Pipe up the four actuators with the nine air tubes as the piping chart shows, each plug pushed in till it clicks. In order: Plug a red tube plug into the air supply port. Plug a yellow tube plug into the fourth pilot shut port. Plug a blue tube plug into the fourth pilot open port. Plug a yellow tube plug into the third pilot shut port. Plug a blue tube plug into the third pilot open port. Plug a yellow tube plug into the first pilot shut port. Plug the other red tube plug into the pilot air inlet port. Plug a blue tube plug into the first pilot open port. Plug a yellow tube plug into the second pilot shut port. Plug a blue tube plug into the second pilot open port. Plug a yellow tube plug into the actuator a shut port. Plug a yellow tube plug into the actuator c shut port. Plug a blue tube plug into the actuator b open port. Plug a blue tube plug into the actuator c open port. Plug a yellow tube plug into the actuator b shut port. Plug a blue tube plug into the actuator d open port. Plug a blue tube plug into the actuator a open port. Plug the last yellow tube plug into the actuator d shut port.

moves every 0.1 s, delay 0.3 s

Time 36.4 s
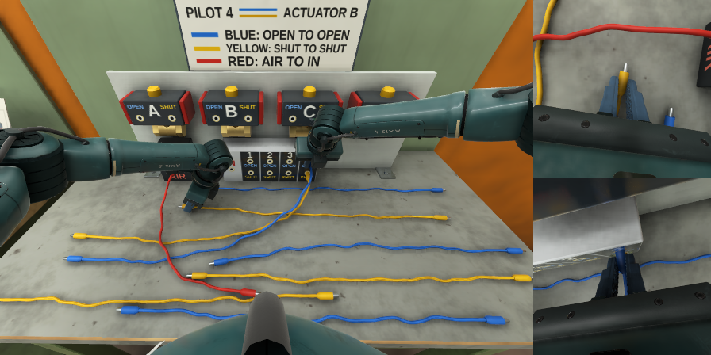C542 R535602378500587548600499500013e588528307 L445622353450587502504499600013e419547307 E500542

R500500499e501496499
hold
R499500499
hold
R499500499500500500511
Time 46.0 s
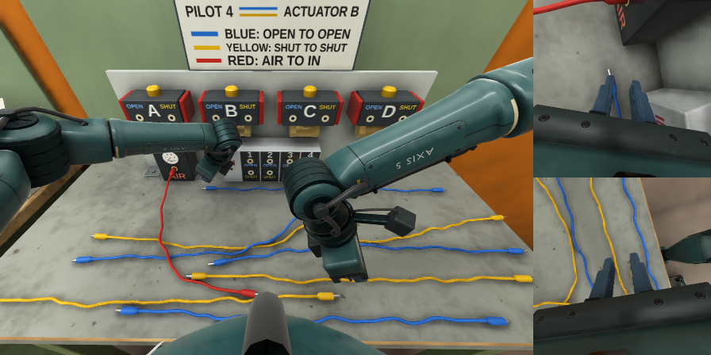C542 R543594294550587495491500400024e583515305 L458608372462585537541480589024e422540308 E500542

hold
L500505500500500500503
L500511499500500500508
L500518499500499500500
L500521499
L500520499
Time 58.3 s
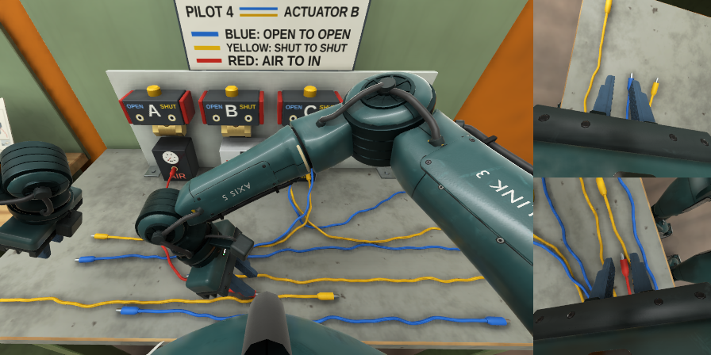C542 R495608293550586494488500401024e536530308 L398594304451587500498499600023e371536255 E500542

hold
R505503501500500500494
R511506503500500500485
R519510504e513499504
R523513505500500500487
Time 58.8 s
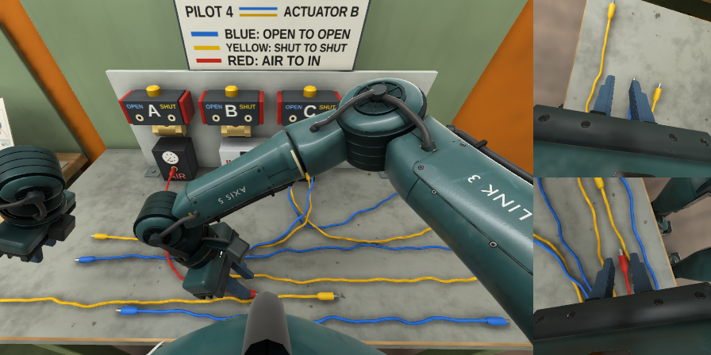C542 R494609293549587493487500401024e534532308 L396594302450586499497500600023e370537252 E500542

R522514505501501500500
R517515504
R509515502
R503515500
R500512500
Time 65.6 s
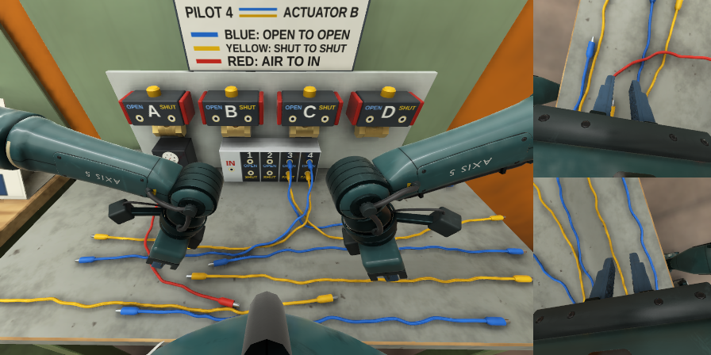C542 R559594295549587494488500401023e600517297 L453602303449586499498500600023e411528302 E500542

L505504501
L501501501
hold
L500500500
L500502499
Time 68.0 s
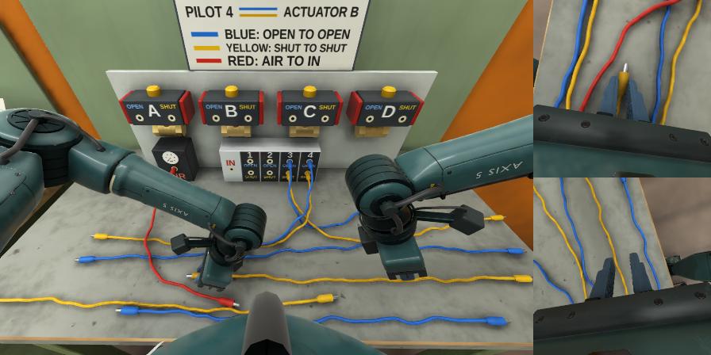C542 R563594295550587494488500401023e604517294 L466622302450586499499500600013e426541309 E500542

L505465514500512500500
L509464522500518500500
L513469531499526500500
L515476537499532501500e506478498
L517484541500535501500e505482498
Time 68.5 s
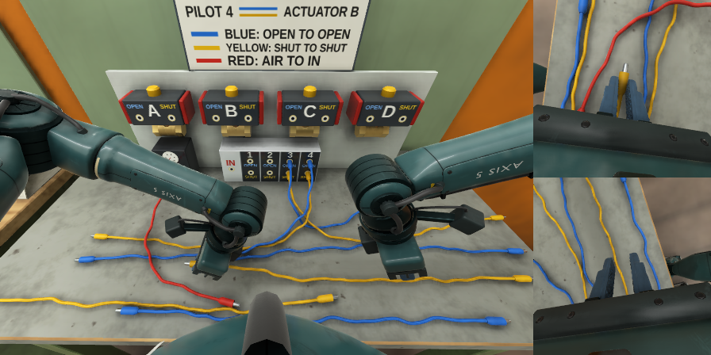C542 R563594295550587494488500401023e604517294 L467610306450587504508500600013e425533308 E500542

L518491541500535500500e501489498
L519497541499535500500e498494498
L519500540499536500500
L519501540500536500500
R500500500 L520501539500535499500
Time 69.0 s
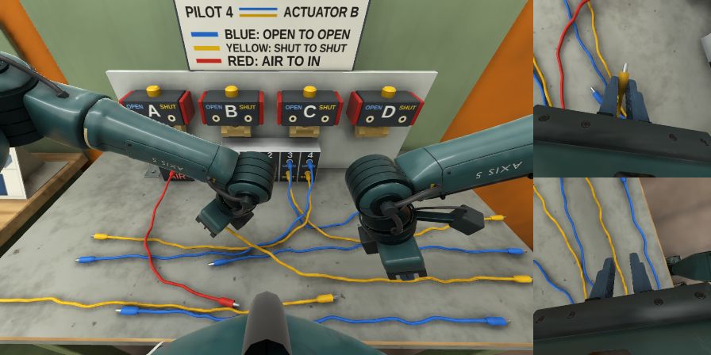C542 R563594295550587494488500401023e604517294 L475599325460586531561500579013e427524307 E500542

L520503541499533499500
L519507541499530500500
L517515539500523500500
L513521535500516499500
L508526528500509499500
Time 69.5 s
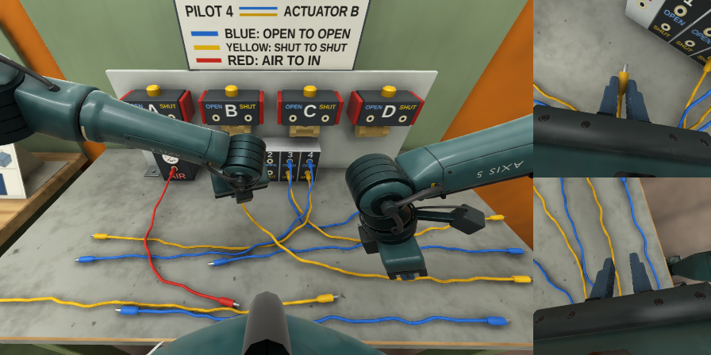C542 R563594295550587494488500401023e604517294 L485598347486586548596500527013e424523307 E500542

L504526522500504500500
L502522514
L501515508
L499508503
hold
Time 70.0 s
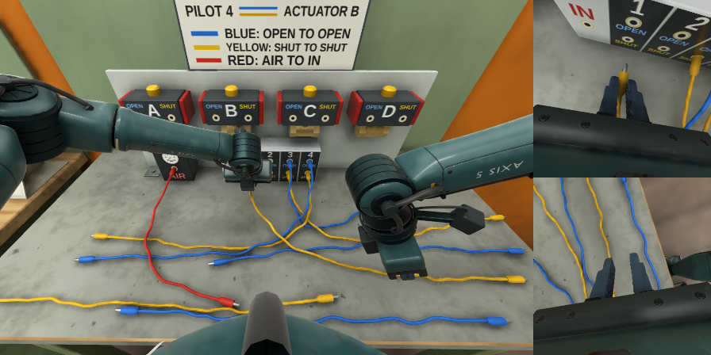C542 R563594295550587494488500401023e604517294 L491609364499586550600500501013e428532309 E500542

hold
hold
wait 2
L499500506
L497499512501501500500
L497499514
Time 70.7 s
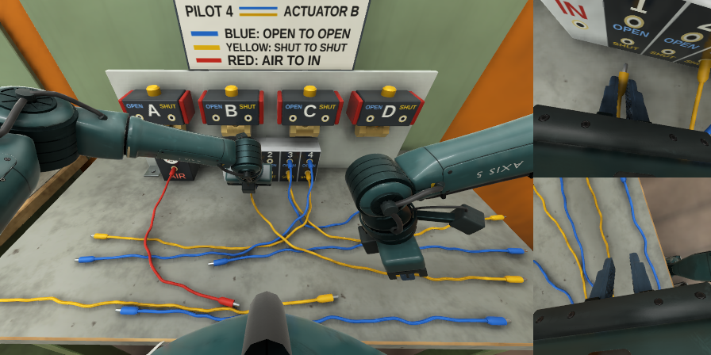C542 R563594295550587494488500401023e604517294 L491613366499586551600500501013e429534309 E500542

L498500514
L500500511501500499500
L500499509
L500499508
L501500506
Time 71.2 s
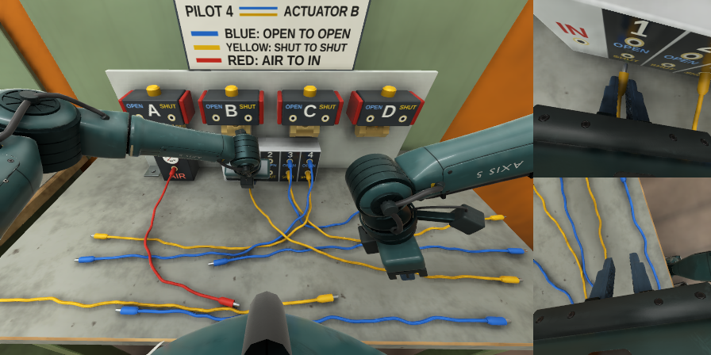C542 R563594295550587494488500401023e604517294 L490613371500586551600500500013e430535310 E500542

L500500504
L500500503
hold
hold
L500500507
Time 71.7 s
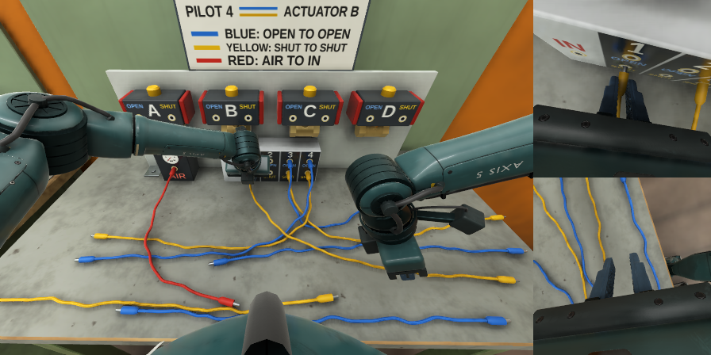C542 R563594295550587494488500401023e604517294 L490612375500586552600500500013e431536310 E500542

L500500512
L500500513
L500500514
L500500511
hold
L500500505
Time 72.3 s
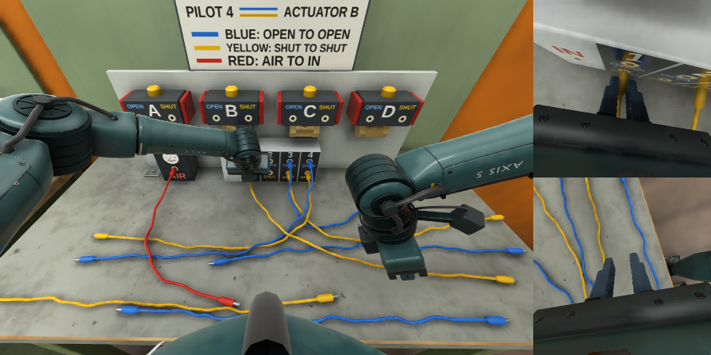C542 R563594295550587494488500401023e604517294 L490613377500586551600500500013e432537311 E500542

L500500500
L500500499
L500499499
hold
hold
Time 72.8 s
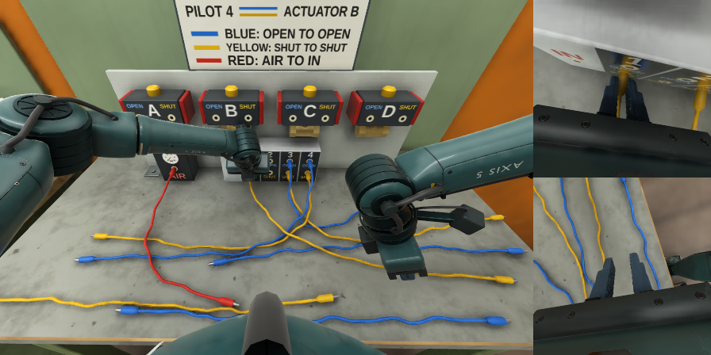C542 R563594295550587494488500401023e604517294 L490613377500586551600500500013e432537310 E500542

L500500500500500500511
L500499500
L500496497
L499491494e497489499
L494485487500497500500
R499500500 L486480481500493500500
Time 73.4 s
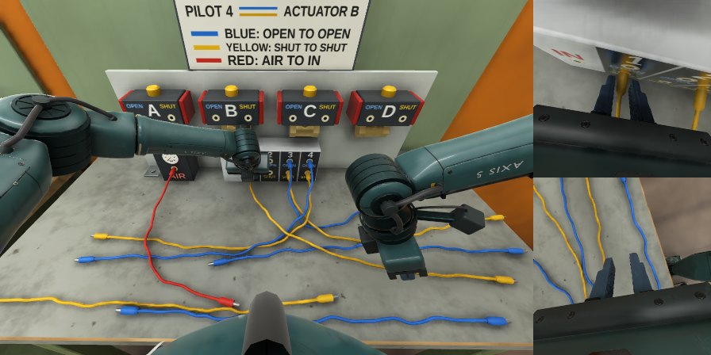C542 R563594295550587494488500401023e604517294 L490612377500586552600500500024e431537310 E500542

R492501500 L473479474500486500500
R483501499 L461479471500480500500
R470502498500501500500 L449484469500473501500
R458503497500502500500 L441488468499468501500
R446504497500502500500 L437491468499466500500
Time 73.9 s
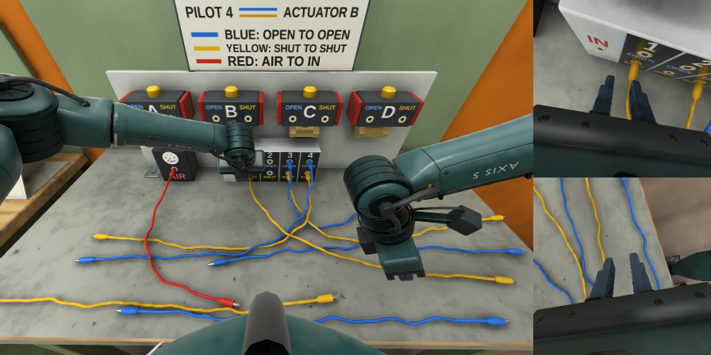C542 R562594295550587494488500401023e603517295 L484605368495585552599499511024e425529308 E500542

R438505496500502501500e438505524 L436494467500466500500
R435505496500502501500e435505518 L436496464500465500500
R435505496500503500500 L436496463500465500500
R435506496 L437497462499465500500
R435507496500502501500 L438498462499465500500e466500471
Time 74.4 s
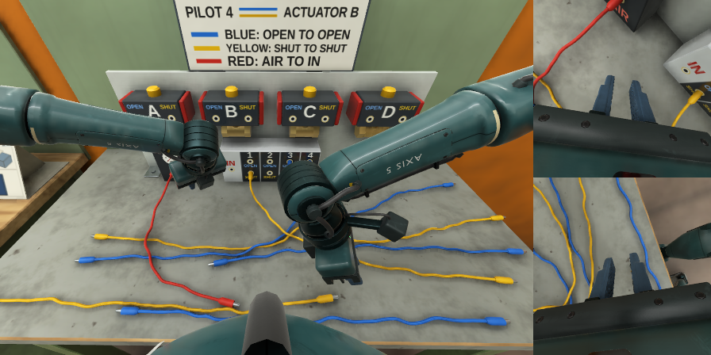C542 R538596293550586493485500401023e579519307 L454598351469586541579499561024e407523300 E500542

R437512496500502501500 L438497461499465500500
R440516496500502501500 L439497461499466500500
R447520497500502501500 L439498461499468500500
R456520498 L441498463500471500500
R469517499 L448498467500477500500
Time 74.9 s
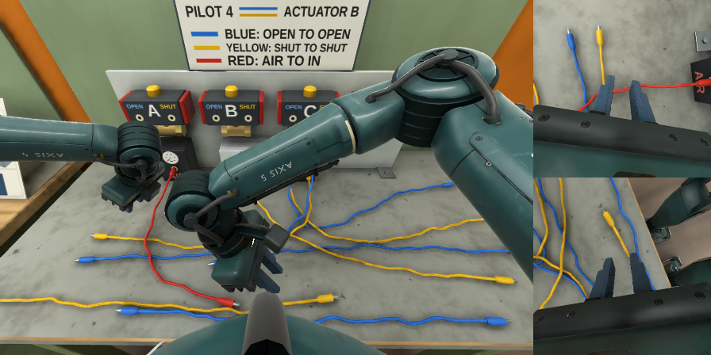C542 R504600291550586490481500402023e545526310 L421596331452587514527499596024e388524284 E500542

R481512500 L456498472499483501500
R492506502 L468499480499490501500
L479499488
L490499494500499500500
hold
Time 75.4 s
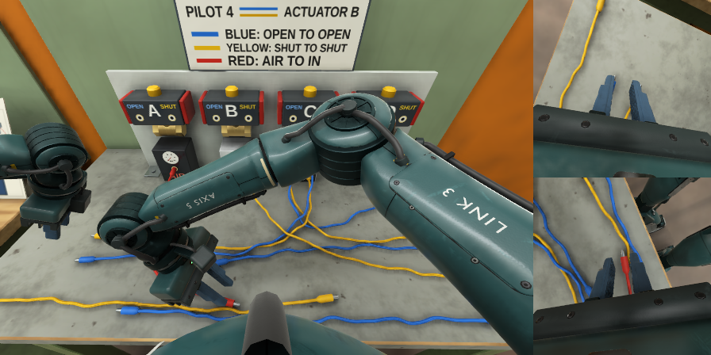C542 R483608290549586489479500402023e525535304 L392595313452587491481500598024e373530261 E500542

hold
hold
hold
R494505502501501503496
R488511504501501507491
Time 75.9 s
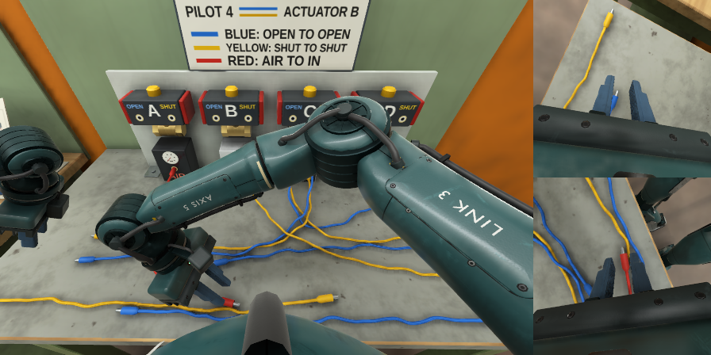C542 R482609290549587490479500402023e525535304 L386595310452587489477500597024e371532255 E500542

R483516505502502510500
R481519506503502512500e503512502
R486519504502501509500e504519502 Le501496501
R494518502e503519501
R498514500
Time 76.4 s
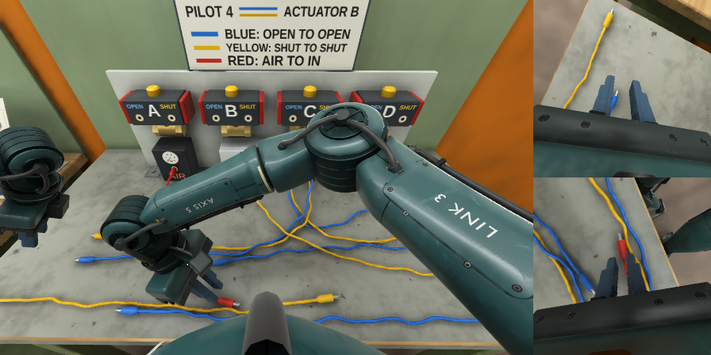C542 R477614292539592491477500403014e525537304 L386595310452587489477500597024e371532255 E500542

R499510500
R500505503
R502502507
R503500509
R502500508
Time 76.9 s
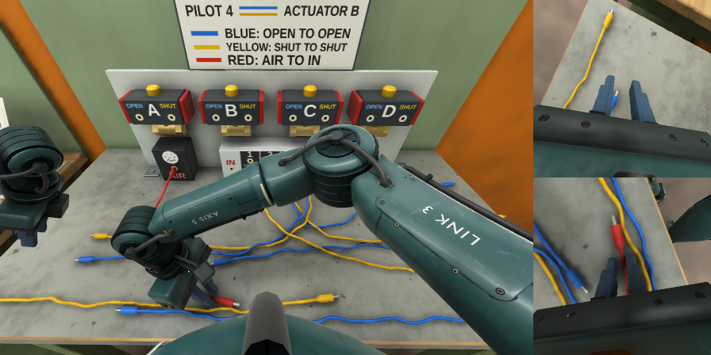C542 R474621293534594492476500403014e525544304 L387594310452587489477500597024e371531256 E500542

R501500505
hold
hold
hold
R500500500500500500510
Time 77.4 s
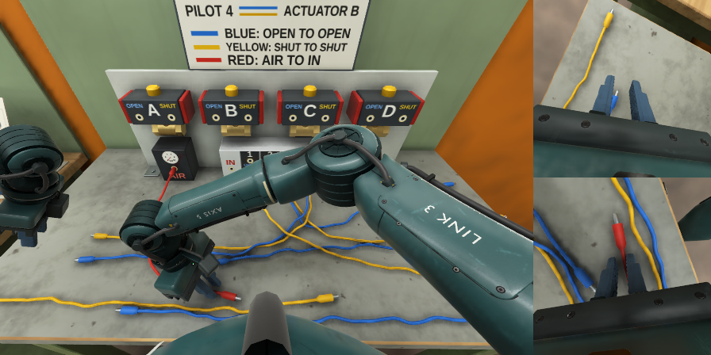C542 R475622296534594492476500403014e526544305 L386594310452587489477500597024e371531256 E500542

hold
hold
hold
R502500499500500499500
R506499498499501497500
R511499496498501494500
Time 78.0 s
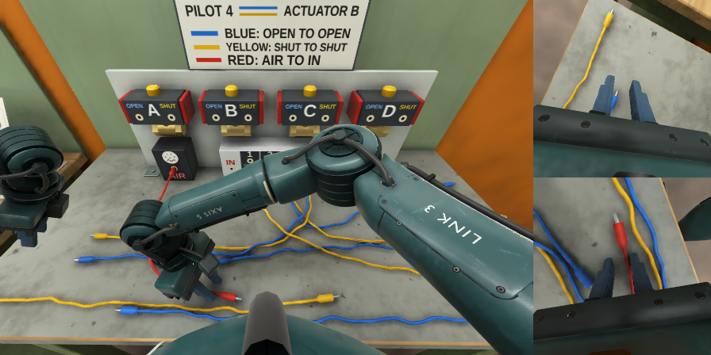C542 R475622296534594492476500403024e526544305 L386594310452587489477500597024e371531256 E500542

R515500495498501491500
R515500494498501490500
R513499495498501492500
R508500497499500495500
R504502499
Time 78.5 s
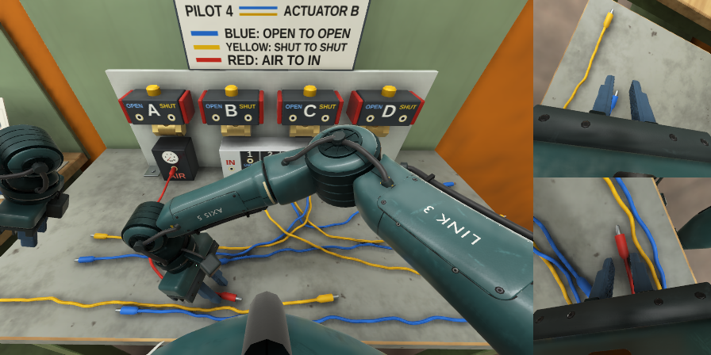C542 R479621295541591489475500403024e526544305 L386594310452587489477500597024e371531256 E500542

R501502499500500499476
hold
hold
hold
hold
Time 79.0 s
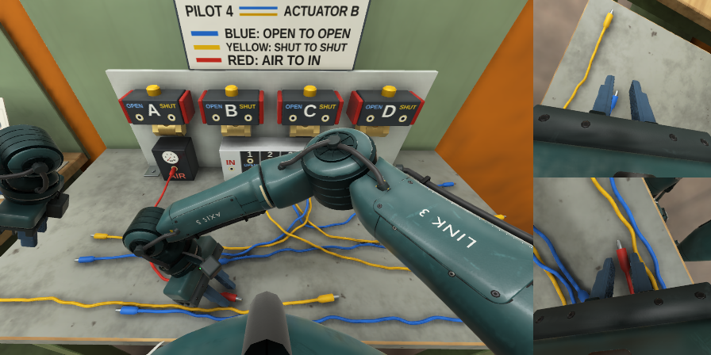C542 R483621293548587488475500403019e525545304 L387594310452587489477500597024e371531256 E500542

hold
R501497500
R501490501
R500479504500498500500
R499471507500494500500
R499467515500487500500
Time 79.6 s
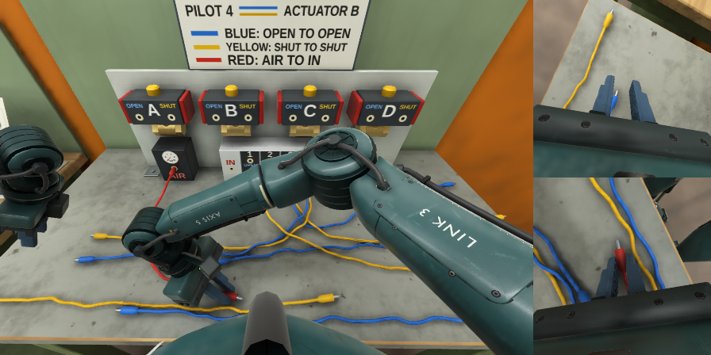C542 R483620293549587488475500403013e525545304 L387594310452587489477500597024e371531256 E500542

R498466523500480500500
R497470531500474499500
R496476537500468499500
R494484541500465500500
R494489542500465500500
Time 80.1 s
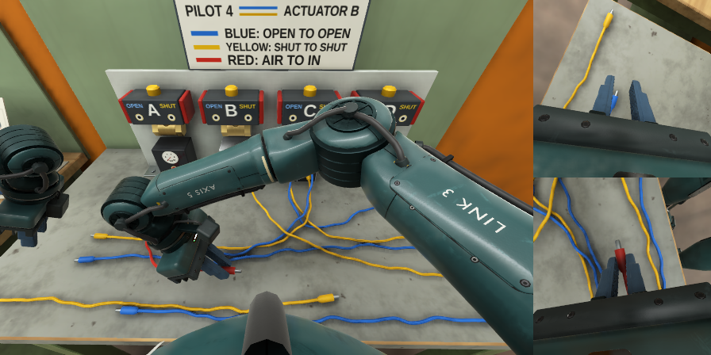C542 R483604301550587499497500400013e526536305 L386594310452587489477500597024e371531256 E500542

R494494542500465500500
R493496541500464500500
R493498540500464500500
R492498540500464500500
R492498540501464501500
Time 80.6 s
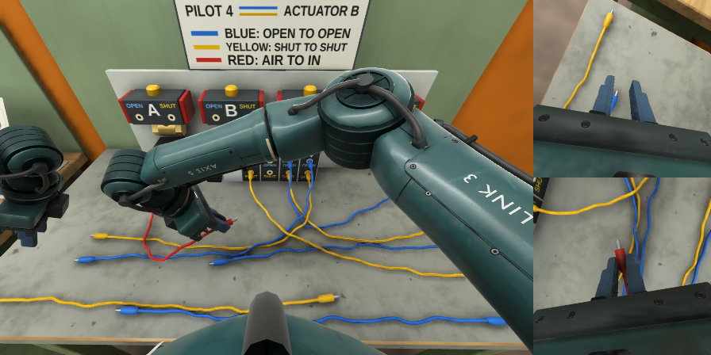C542 R479597323541587528557499418013e527528304 L387594310452587489477500597024e371531256 E500542

R491498540500465501500
R491500540500467500500
R492503541500471500500
R493510540500477500500
R495517537500484500500
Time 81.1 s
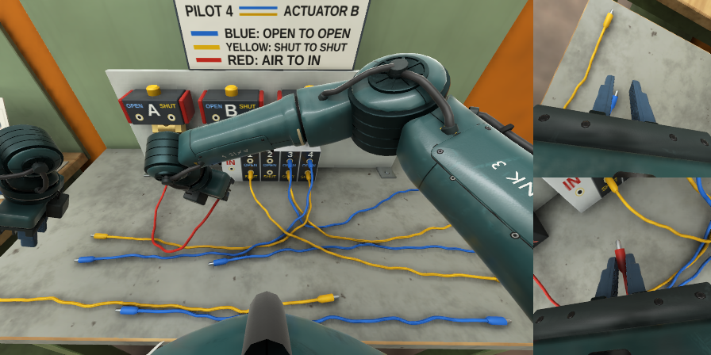C542 R475596344515587547595500470013e536525307 L386594310452587489477500597024e371531256 E500542

R497523529500492501500
R498525521500497501500
R499520513
R499514508
R500507503
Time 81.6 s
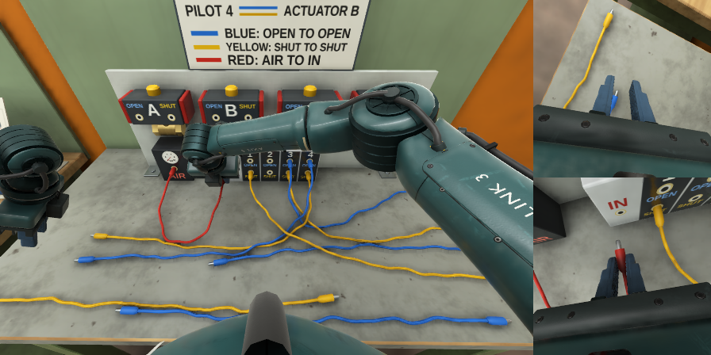C542 R472604363500587550600500500013e539533309 L387594310452587489477500597024e371531256 E500542

hold
R500500500
hold
hold
R504500505
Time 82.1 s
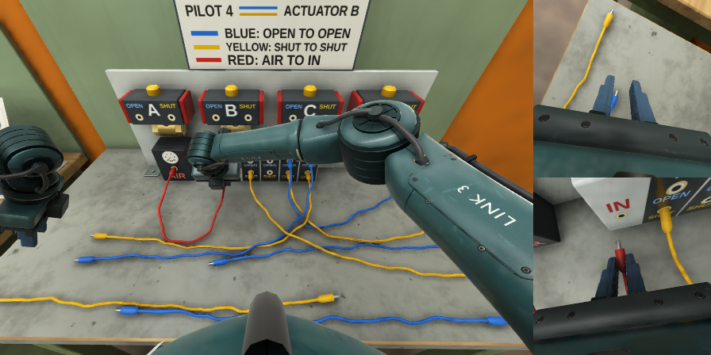C542 R472609366500587550600500501013e537538309 L386594310452587489477500597024e371531256 E500542

R507500511
R508500515
R506499514
R503499512
R501500510
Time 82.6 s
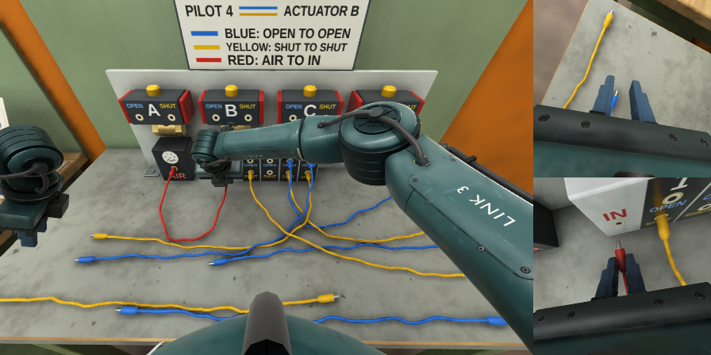C542 R474609369500587550600500501013e537539309 L386594310452587489477500597024e371531256 E500542

R500500508
R500500507
hold
hold
R500500502501500500500
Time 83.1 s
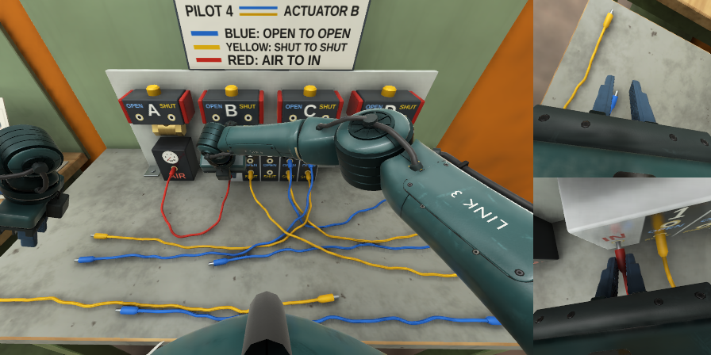C542 R475609375499587550600500501013e536541309 L387594310452587489477500597024e371531256 E500542

hold
hold
R500500507
R500500512
R500500513
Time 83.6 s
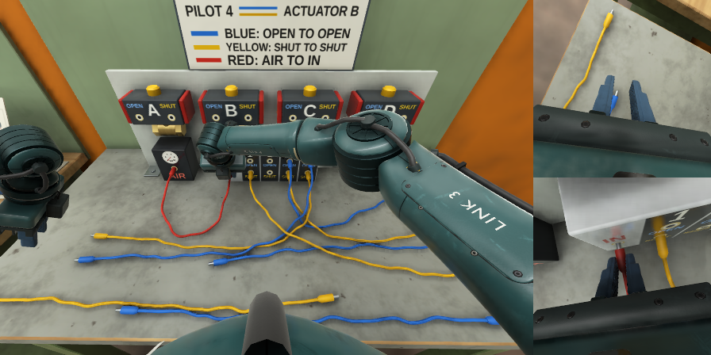C542 R475609375500587550600500501013e535541309 L386594310452587489477500597024e371531256 E500542

R501500514
R501500511
hold
R501500505
R501500500
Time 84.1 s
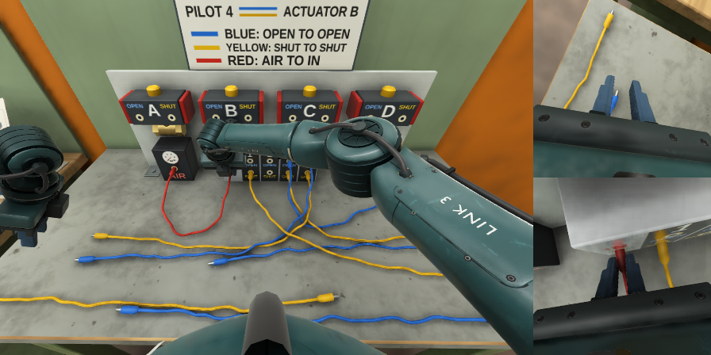C542 R475609378500588548600500500013e533543308 L386594310452587489477500597024e371531256 E500542

R500500499
R500500499
hold
hold
R500500500500500500510
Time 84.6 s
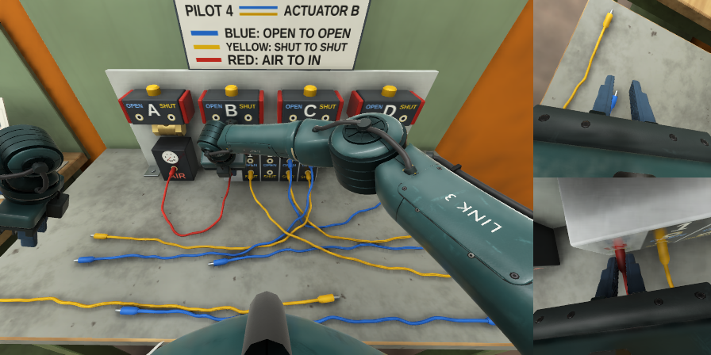C542 R475609377500587550600500501013e534542308 L386594310452587489477500597024e371531256 E500542

R500499500
R500495497
R501490493500501500500
R506485485500503500500
R512480477500507500500
R524479468500513500500
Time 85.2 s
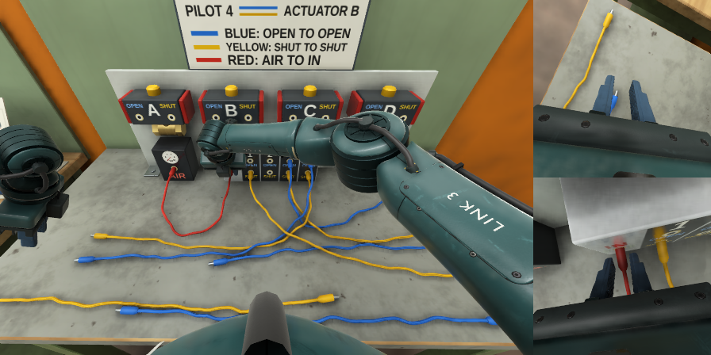C542 R475608376500586550600500500023e535541308 L386594310452587489477500597024e371531256 E500542

R535480459499519500500 L501500500
R545485454499525499500 L508500500
R551490450499529499500 L518501500
R555495448499531500500e529479498 L532502500
R556497447500531500500 L546502500500500501500
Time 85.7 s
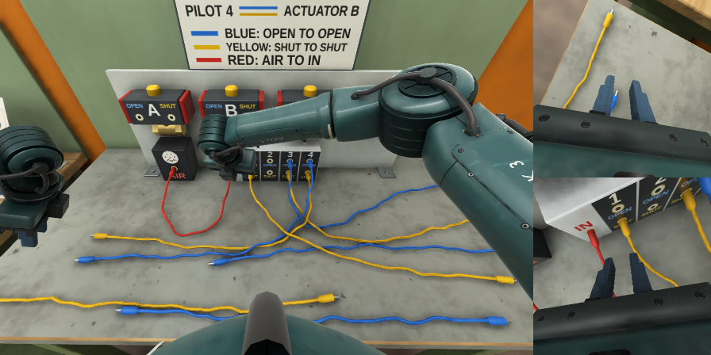C542 R487598360510586549598501478023e547528310 L387594310452587489477500597024e371531256 E500542

R555499445499532499500 L559503501
R554501445499532499500 L567504500
R554501445499531499500 L571504500
R554502444499531499500 L572504500e549492553
R553503444499529499500 L572505501501501500500
